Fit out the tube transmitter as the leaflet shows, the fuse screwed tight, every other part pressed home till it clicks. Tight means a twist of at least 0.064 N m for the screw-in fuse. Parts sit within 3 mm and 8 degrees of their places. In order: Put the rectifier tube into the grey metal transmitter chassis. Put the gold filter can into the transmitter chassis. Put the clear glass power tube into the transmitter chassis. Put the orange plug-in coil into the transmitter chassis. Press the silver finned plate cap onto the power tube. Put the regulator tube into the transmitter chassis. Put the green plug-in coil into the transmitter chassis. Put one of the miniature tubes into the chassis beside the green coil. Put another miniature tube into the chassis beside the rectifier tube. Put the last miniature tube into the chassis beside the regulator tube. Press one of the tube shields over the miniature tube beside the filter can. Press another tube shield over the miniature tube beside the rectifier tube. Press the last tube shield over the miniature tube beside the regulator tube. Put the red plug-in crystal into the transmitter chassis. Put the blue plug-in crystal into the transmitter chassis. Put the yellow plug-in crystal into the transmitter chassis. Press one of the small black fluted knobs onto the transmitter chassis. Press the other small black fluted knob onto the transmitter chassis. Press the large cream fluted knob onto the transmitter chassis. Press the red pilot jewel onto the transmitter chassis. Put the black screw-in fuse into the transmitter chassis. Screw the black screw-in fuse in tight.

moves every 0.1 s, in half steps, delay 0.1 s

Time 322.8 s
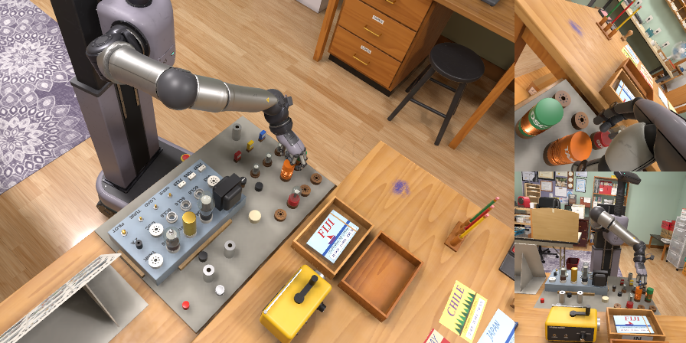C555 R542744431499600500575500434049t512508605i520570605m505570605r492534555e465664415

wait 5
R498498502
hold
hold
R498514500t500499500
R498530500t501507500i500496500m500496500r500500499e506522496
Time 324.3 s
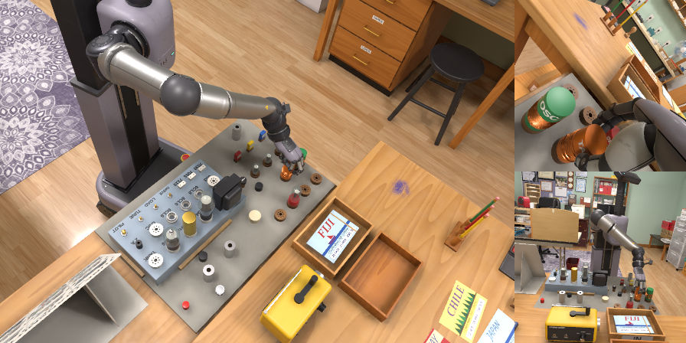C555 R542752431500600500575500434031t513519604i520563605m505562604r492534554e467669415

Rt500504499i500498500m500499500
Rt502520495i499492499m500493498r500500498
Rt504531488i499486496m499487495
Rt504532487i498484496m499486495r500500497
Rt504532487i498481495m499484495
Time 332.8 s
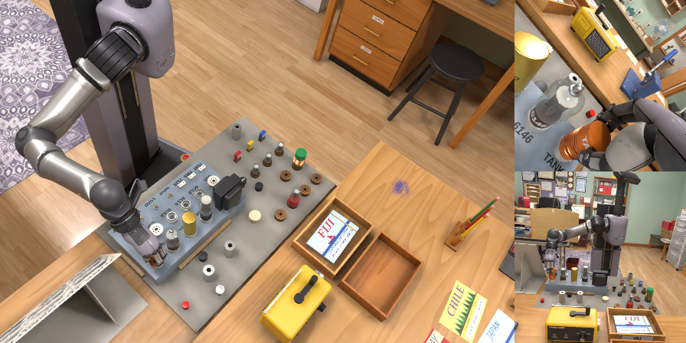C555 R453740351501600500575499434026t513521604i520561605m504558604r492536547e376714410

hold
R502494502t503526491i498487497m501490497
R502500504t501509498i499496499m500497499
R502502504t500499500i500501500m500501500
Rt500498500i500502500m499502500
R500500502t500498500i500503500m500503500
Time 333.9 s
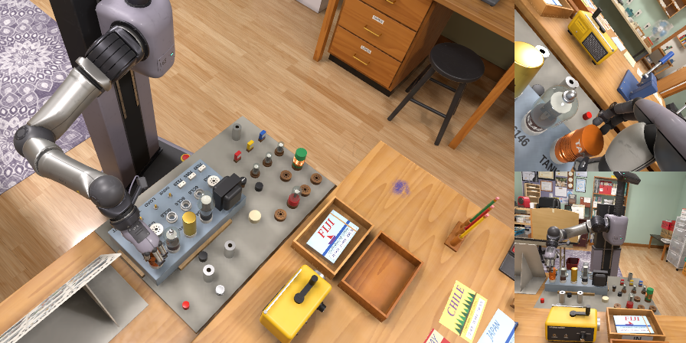C555 R454735351502600499575498433040t512513605i520566605m505566605r492534552e377712408

R577474479500524502500i500498500r500500503
R611490469500536502500
R628504462500546502500
R630516460500552500500r500500501
R624538460500556500500
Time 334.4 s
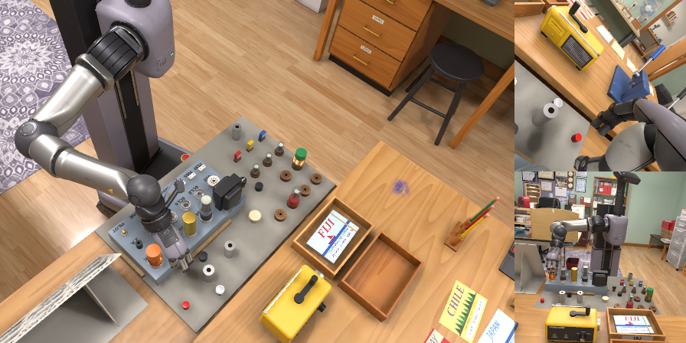C555 R472733345500600500559500419038t512514604i520564605m505564605r492534555e387695398

R620558463498556500500
R605584471498552500500
R585602480500546498500
R554602492500536498500e618532505
R530590497500528498500
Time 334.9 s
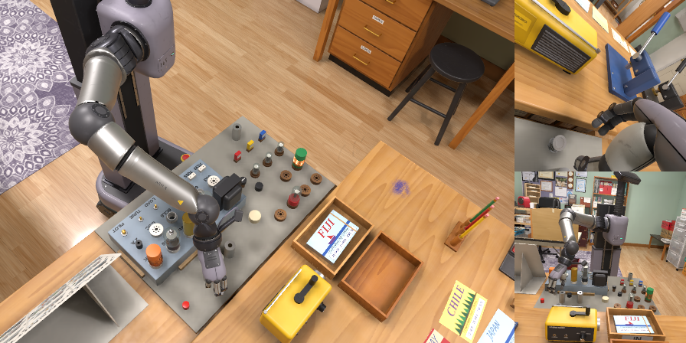C555 R494748338499600500525501403038t512514604i520564605m505564605r492534555e423672393

R512560501
R502532502
R500510502
hold
hold
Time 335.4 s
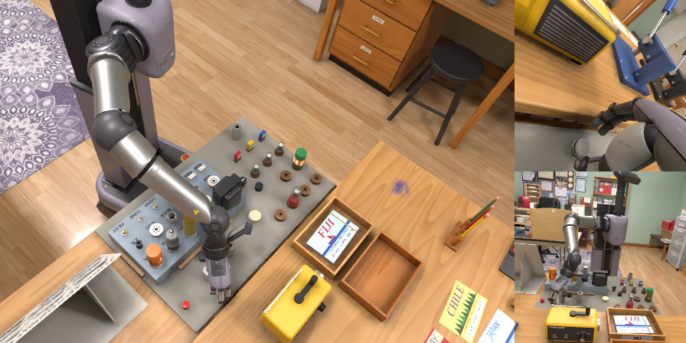C555 R496758338500600500516500401038t512514604i520564605m505564605r492534555e434677393

R496506502
R492516500m500501500
R492520500t501505500i500498500m500499500r500500499
R494520500t500503500i500497500m500497500r500500501
R498520502t500503500i500499500m500499500r499500500
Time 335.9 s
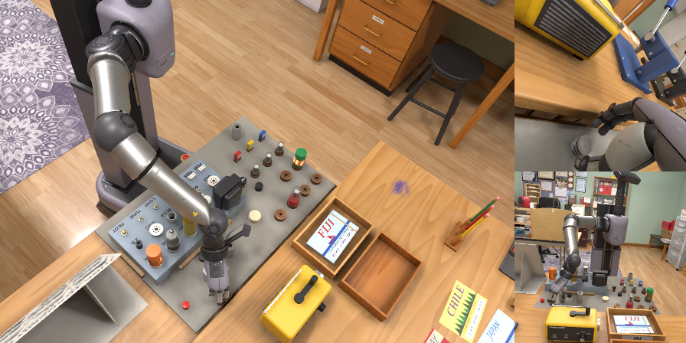C555 R495760338500600500516500401035t513516605i520563605m505564605r492534555e434678393

R498522502t500506499i500497500m500497500r500500498
R500520502t500504500i500495500m500496500r501500500
R500514502t500504500r500500501
Rt500503500i500495500m500496500
R498502502t500503500i500495500m500496500
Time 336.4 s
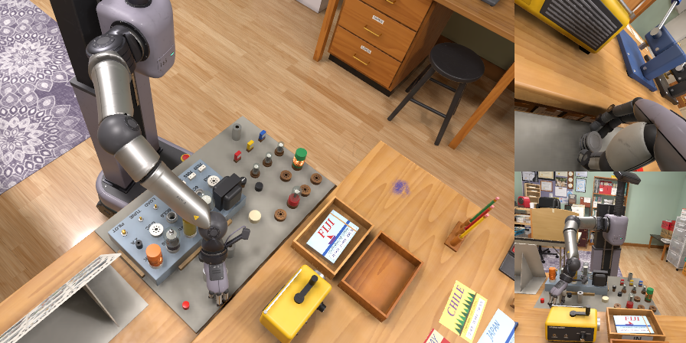C555 R495765338500600500516500401024t513521604i520558605m505559605r492534555e436680393

Rt500504500i500495500m500496500
Ri500495500m500496500
Rt500499500i500501500m500496500
Rt500501500i500499500m500500501
R500492502t501506499i499497499m500500499r500500499
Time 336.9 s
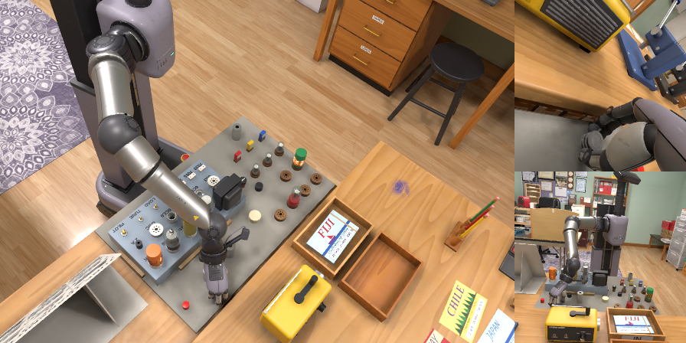C555 R495765338500600500516500401019t512522605i520554606m505554605r491534556e436681393

R500484502t501508498i499495499m500499499r500500497
R500468502t500505499i499497499m500499499
R500458502i500496499m500498500
R500454502t500505499r500500498
R500460502t501506499m500497499r500500498
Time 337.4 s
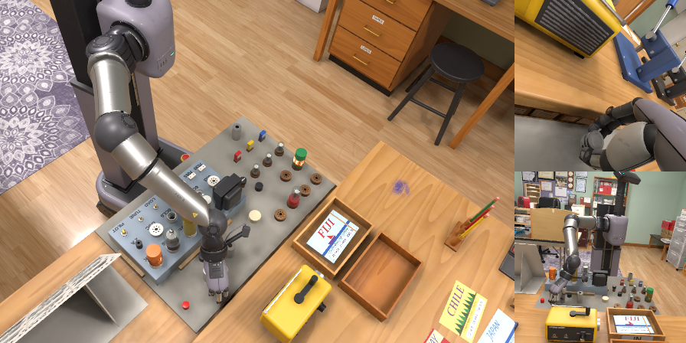C555 R495760338500600500516500401017t512524604i520553605m505555605r491534553e434679393

R500472502i499496499r500500498
Rr500501498
Rt501507498
Rr500501498
hold
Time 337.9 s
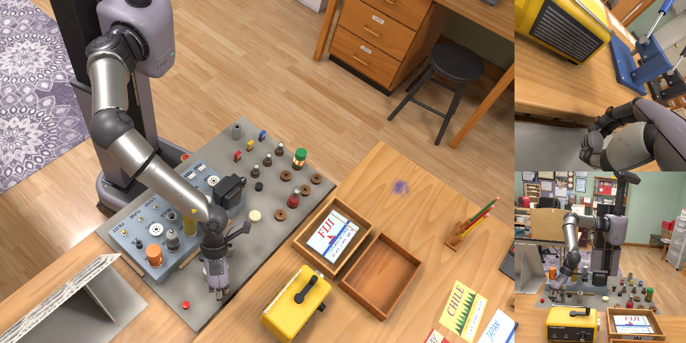C555 R495756338500600500516500401017t512525604i520553605m505554605r491535550e433676393

hold
R498478502
R498452504500496500500e474486497
R492418508498490498500
R485392515498486498500
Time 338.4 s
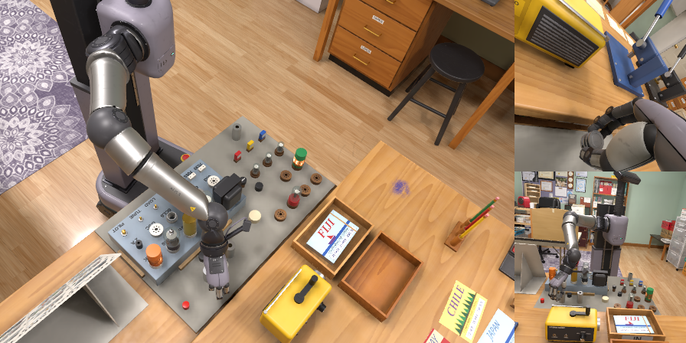C555 R495752338500600500517500401016t512525604i520553605m505554605r491535549e431675393

R471380523498482498500
R459382532500478498500i499495499
R444398545500476498500t502507498m500497499e376508504
R430414553500476498500t502508498r500501499e366544506
R417436568500476498500e362600510
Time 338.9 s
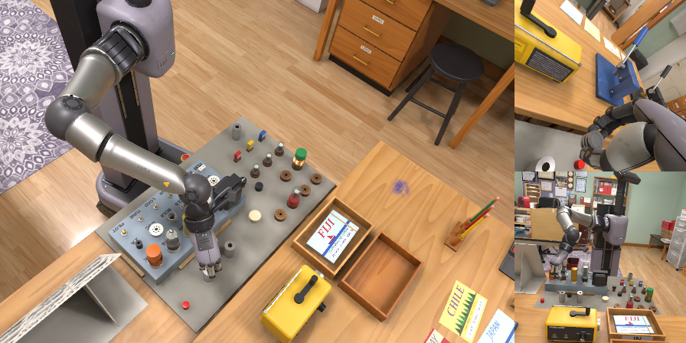C555 R487729343502600499531499405016t513525604i520553606m505554605r491535549e412669393

R409454576500476498500t501508498r500501499e373646520
R403476580500478498500e390666537
R403492574500482498500
R420508558500488500500
R444520541500492502500
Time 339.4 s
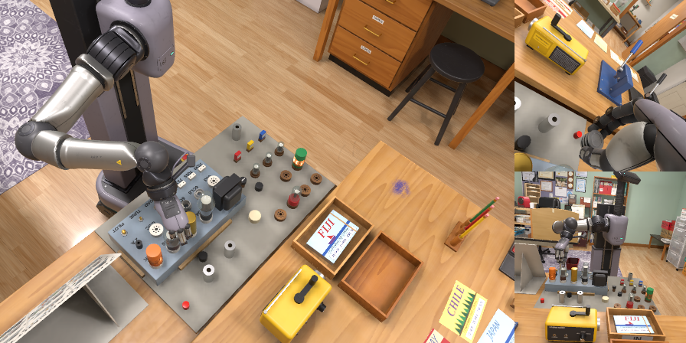C555 R467722359505600499546497411016t513525604i520553606m505554605r491536548e384701400

R471526523
R486524511
R496514504
hold
hold
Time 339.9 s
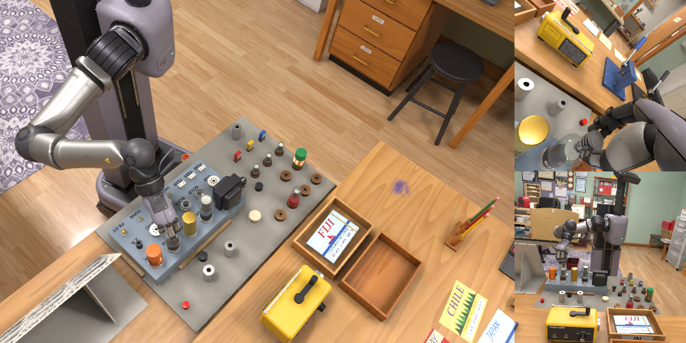C555 R463726362504600499548497412016t513525604i520553606m505554605r491536548e381707404

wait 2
R500500502502500498500
R500502502502500496500
R500506502
R500508502500500496500
R500510502
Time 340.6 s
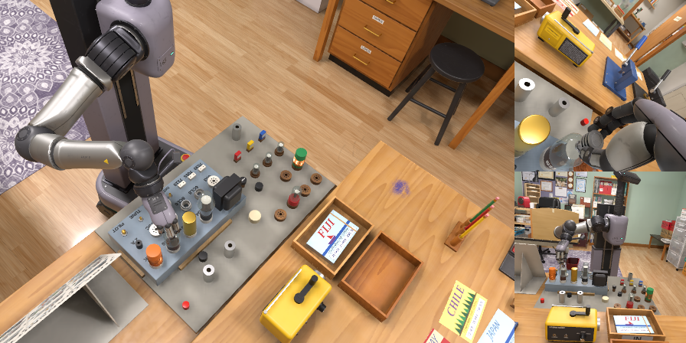C555 R463727362506600500548498412016t513525604i520553606m505554605r491536548e381708404

R500510502
hold
R502504502
hold
Rt500508498i499494498r500500499
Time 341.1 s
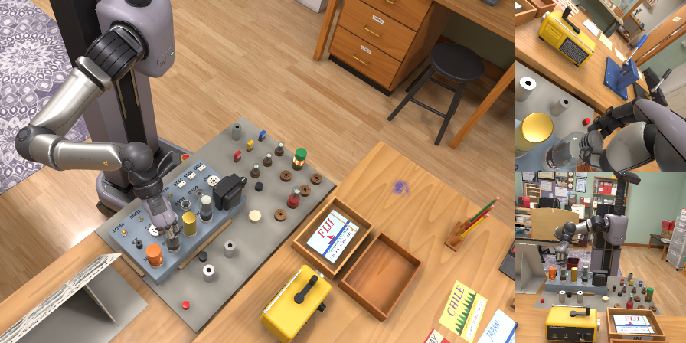C555 R463729362507600500548497412016t513525604i520553606m505554605r491536548e380709405

hold
hold
R500500502t501512497i499493498m500494498
R500502502m500495498
R500504502t500504499i500498499m500498499
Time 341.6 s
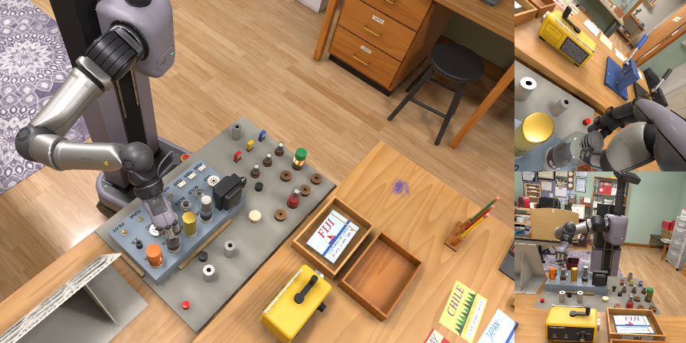C555 R463729362507600500548497412016t512525604i520553605m505554605r491536547e380709405

Rt500499500i500501500m500501500
Rt500497500i500502500m500503500
R502496500500500502500t500496500i499503500m500504500
R502488500500500508500t500496500i500504500m500505500
R504476500501500514500t501496500i500506500r500499504
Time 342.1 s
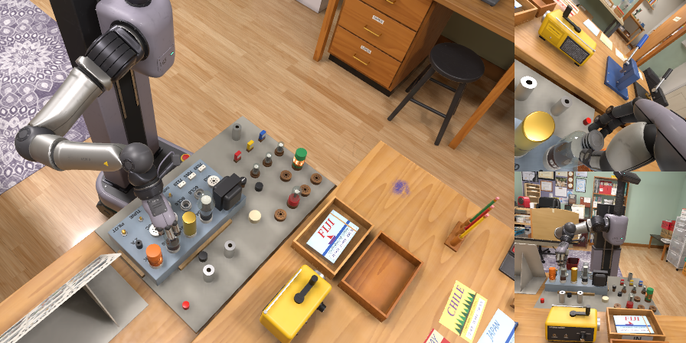C555 R463729362507600500548497412021t512522604i520555606m505557605r491536547e380709405

R502470504r500498505
R498470508498500508500r500498506
R491480522r500499504
R483492533r500500504
R485506529500500500500
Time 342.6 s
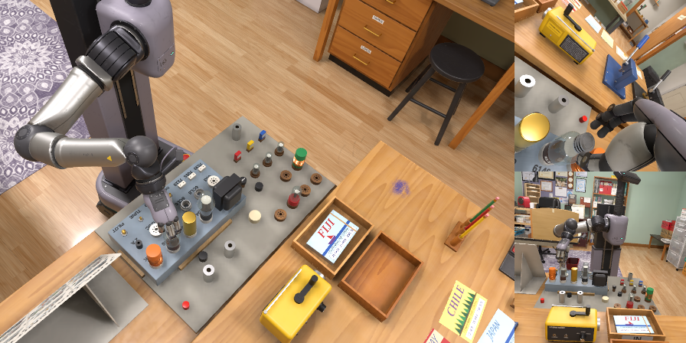C555 R462724363500600500548500412030t513519604i520561606m505560605r491534553e382705403

R493514516
R498520506
R500522502
R500522502
Ri500499500m501501501
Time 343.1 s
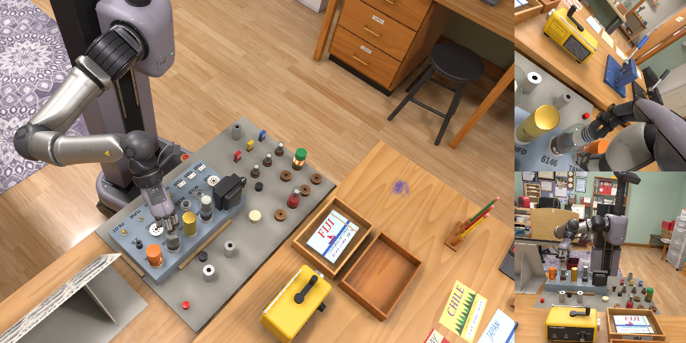C555 R461726367501600499548499412030t513518604i520561605m505560605r491534555e380708405

R500506502
R502492498i499499500e508500494
R509490486
R517490473
R517500473
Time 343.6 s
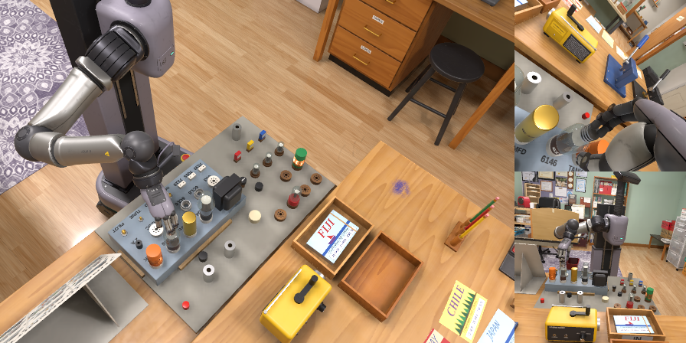C555 R461725365500600500548500412030t513518604i519560605m506561605r491534555e381707404

R511512483m500499500
R506524494t500505499i500498500m499497499
R502528498t500503500i501497500m500496500
R502524500t500504500i501496500m500495500
R502516502t500503500i500496500m500495500
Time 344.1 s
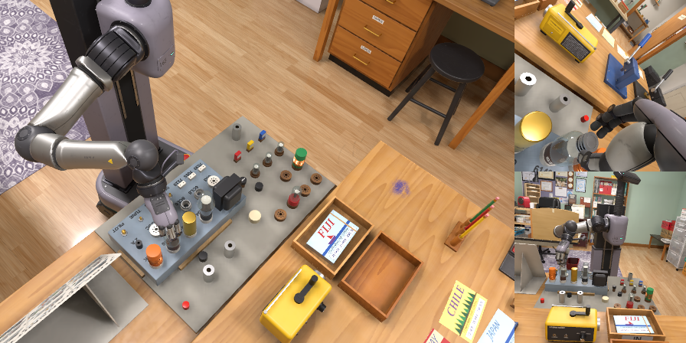C555 R463728362500600500548500412025t513521604i520559605m505559605r491534555e382706403

Rt500503500i500496500m500495500
Rt500499500i500496500m500495500
Ri500495500m500500499
Ri500499500m500499499
R500500502t500507499i499498499m500496498r500500499
R500498502t501512497i499496498m500493498r500500497
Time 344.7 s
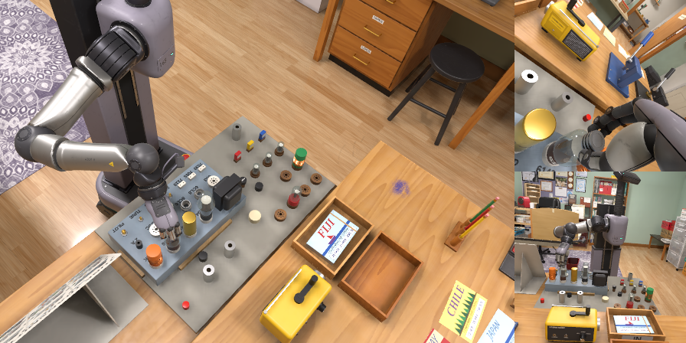C555 R463730362500600500548500412020t513522604i520553606m505554605r491534555e381706403

R500494502t500508499i499497499m500495499
R500488502t500508498i499496499
Rt500509498i499495499m499494498r500500498
Rt501510497r500500498
Rt501512497i499494498m499493497r500500498
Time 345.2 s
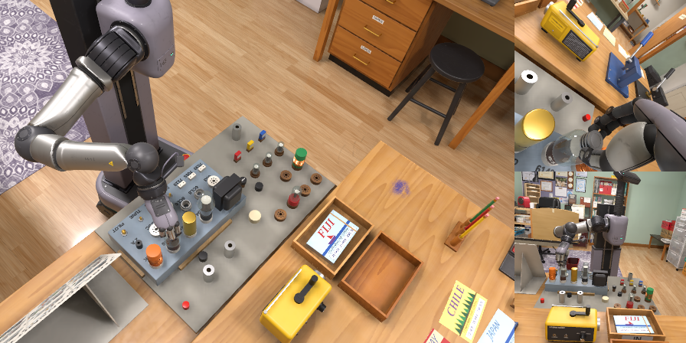C555 R463729362500600500548500412016t513524604i520553605m505553605r491534552e381706403

Rt501514496i499493498m500493497r500500498
Rt501515495i499492497m500492496r500501498
Rt500515495r500501498
R502494502r500501498
R502492502i499493498m500493497r500501498
R502490502
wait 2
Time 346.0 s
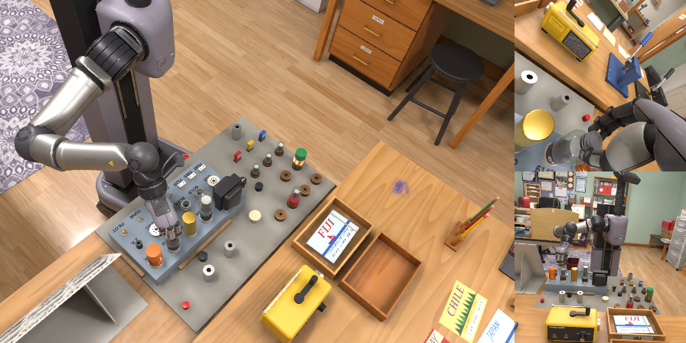C555 R463729362500600500548500412015t513524604i520553605m505552605r491536547e382706403

hold
hold
R500484502t500514496i499494498
R500474502t499512496i499495498m500494497
R500472502t499510497m500495498
Rt499509497i499496499
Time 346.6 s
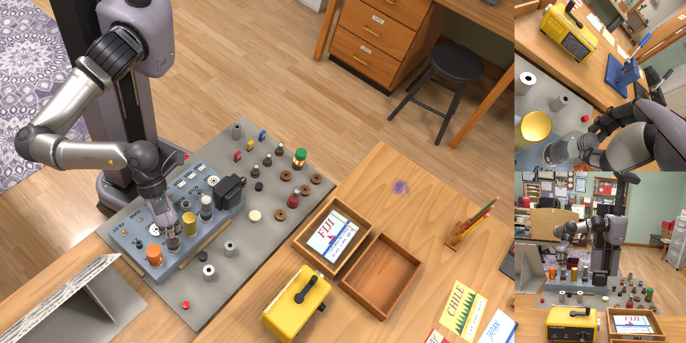C555 R463726362500600500548500412011t512527603i519551604m505551605r491536547e382705403

R502488502t501504499i500498500m500495498
hold
hold
Rt501504499m500496498
Rt501501500i500499500m500497498
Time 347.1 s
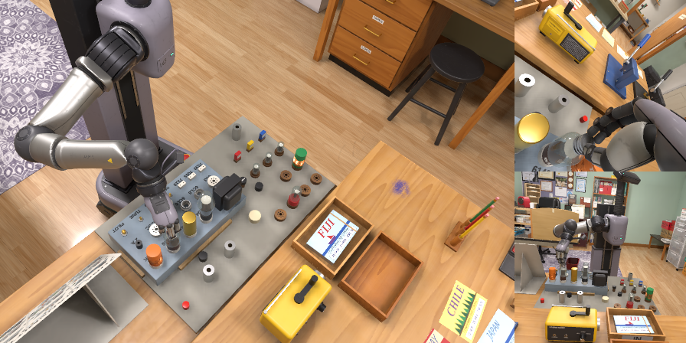C555 R463726362500600501548501412008t512529603i519550604m505551606r491536547e382704402

Rt500501500i500499500m500497499r500500501
Rt500502500i500499500m500498500
R498504500t500497502i501500501m500499501r500498508
R498504502t500499502i501499501m500498501
R498504502t500500502i500498501m500497501
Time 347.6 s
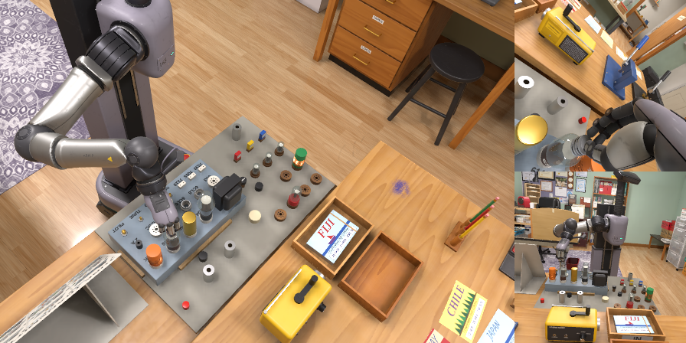C555 R463725362500600500548500412004t513531603i520548605m505546605r491535552e382704402

Rt500503500i500496500m500496500
Rt500505500i500495500
Rt500505500i500495500m500498500
Rt500503500i500497500m500501500
Rt500500499i499500500m501500500
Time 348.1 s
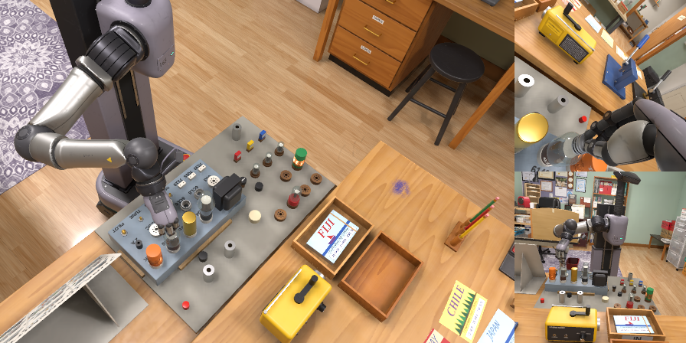C555 R463725362500600500548500412000t513534605i520544606m505543605r491534555e382705402

Rt500494500i500506500m500505500
Rt500487500i502513500m500513500
Rt500485500i501516500m500516500
Ri501515500m500513500
Ri499508500
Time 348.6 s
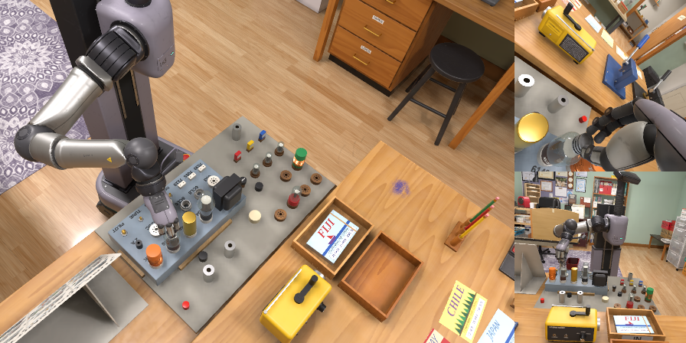C555 R463725362500600500548500412022t513522605i521556606m505556605r491534555e382705403

Ri499503500
Ri499500500
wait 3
R502496502
R502490502
R500478502
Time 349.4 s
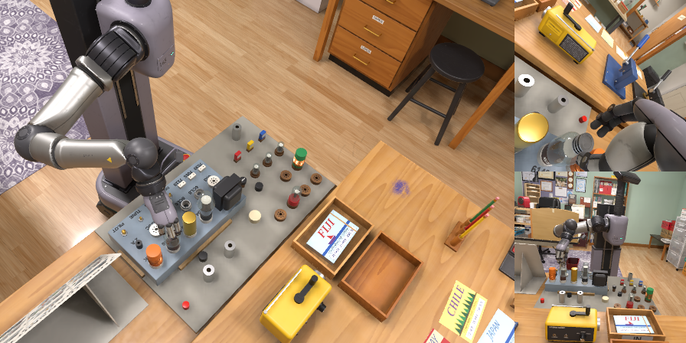C555 R463725362500600500548500412030t513518604i520561606m505561605r491534555e382705402

R500472502
R500476502
hold
hold
hold
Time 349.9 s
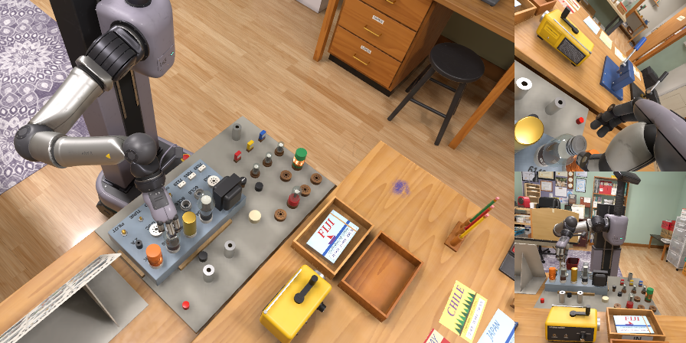C555 R463721362500600500548500412030t513518604i520561606m505561605r491534555e383703402

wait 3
R502496502
hold
hold
R502498502
hold
hold
B499502500
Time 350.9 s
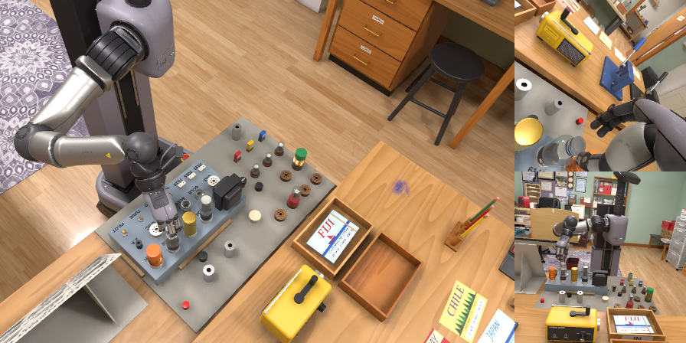C555 R463721362500600500548500412030t513518604i520561606m505561605r491534555e383703401

B496510500
B491524500
B486535500
B485537500
B489528500
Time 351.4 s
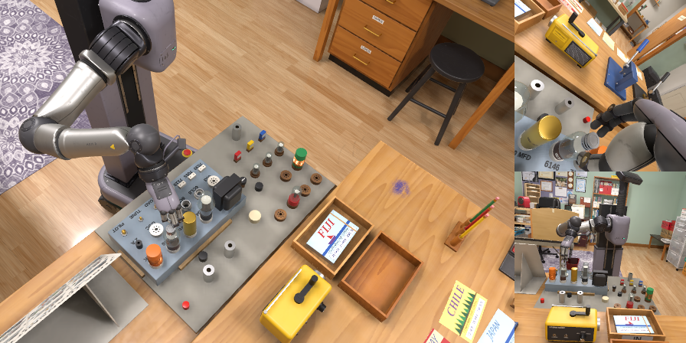C555 R464721372500600500548500412030t513518604i520561606m505561605r491534555e384703411

B495513500
hold
hold
hold
hold
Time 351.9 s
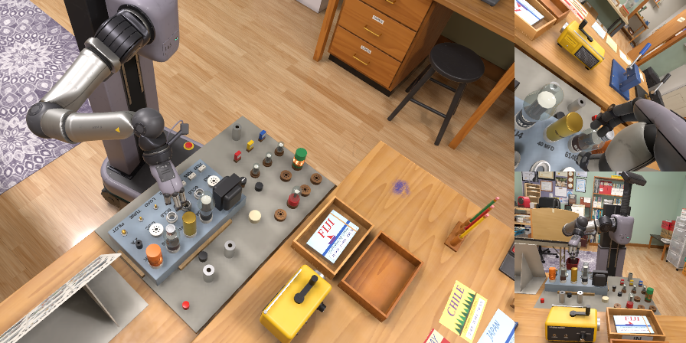C555 R464721379500600500548500412030t513518604i520561606m505561605r491534555e384703419

hold
hold
hold
R518490507500502500500t500493500i500506500m500506500
R541482516500504500500
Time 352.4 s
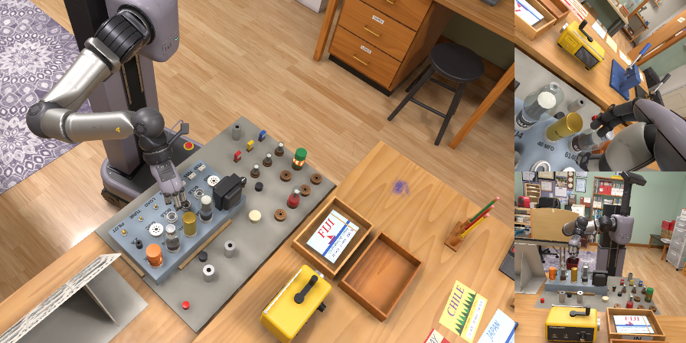C555 R465721380500600500548500412030t513518604i520561606m505561605r491534555e385702419

R575480527500506500500
R606486535500508500500
R626492542500512500500
R636496546500514500500
R640500548500516500500
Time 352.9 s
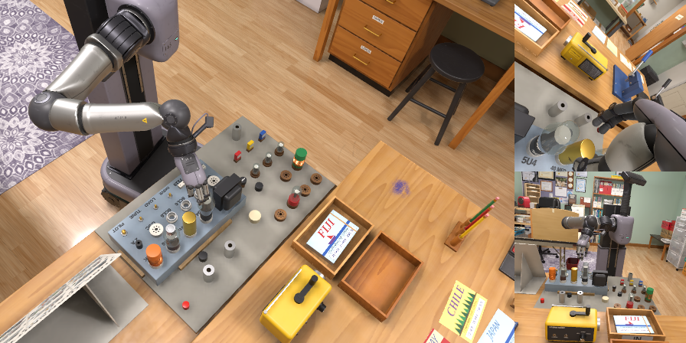C555 R480718385500600500544500410043t513512604i520567606m505567605r491534555e395684412

R642502550500518500500
R642508552500518498500e663422521
R644514552500518498500e664452531
R642520552500516498500e662478539
R640526552500516498500e658496549
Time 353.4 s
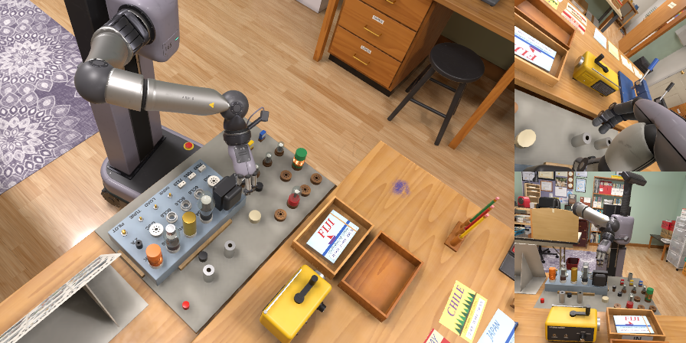C555 R510719394499600500532500405043t513512604i520567606m505567605r491534555e427661414

R636538550500516498500e653518557
R630550548500516498500e647536566
R616568543500514498500e629556564
R596580536500512498500
R563582523500510498500
